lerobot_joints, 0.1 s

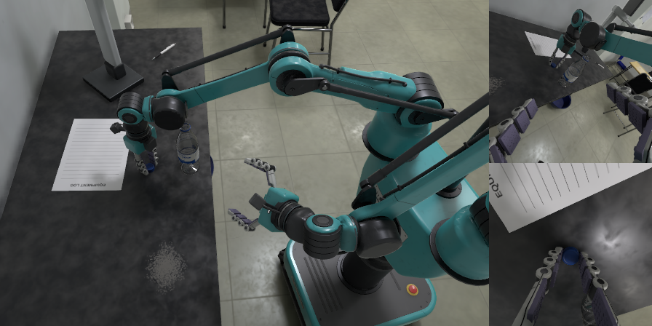R joints 15 75 115 0 90 34, 745 -374 22, 0 0 -100, -76 -65 0, 30. L joints -8 25 152 61 61 -26, 532 -91 247, 37 -82 -43, -46 -56 68, 116. Torso joints 133. Camera 681 338 976, -20 -55 -81, -96 29 4
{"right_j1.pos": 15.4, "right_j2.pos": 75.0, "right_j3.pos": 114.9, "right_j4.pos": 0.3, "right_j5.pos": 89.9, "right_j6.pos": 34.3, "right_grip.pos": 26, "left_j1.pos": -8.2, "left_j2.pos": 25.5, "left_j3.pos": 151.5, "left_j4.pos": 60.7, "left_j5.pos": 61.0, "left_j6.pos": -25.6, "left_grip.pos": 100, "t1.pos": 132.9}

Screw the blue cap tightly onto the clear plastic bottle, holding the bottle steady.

{"right_j1.pos": 15.4, "right_j2.pos": 75.0, "right_j3.pos": 114.9, "right_j4.pos": 0.3, "right_j5.pos": 89.9, "right_j6.pos": 34.3, "right_grip.pos": 17, "left_j1.pos": -8.2, "left_j2.pos": 25.5, "left_j3.pos": 151.5, "left_j4.pos": 60.7, "left_j5.pos": 61.0, "left_j6.pos": -25.6, "left_grip.pos": 100, "t1.pos": 132.9}
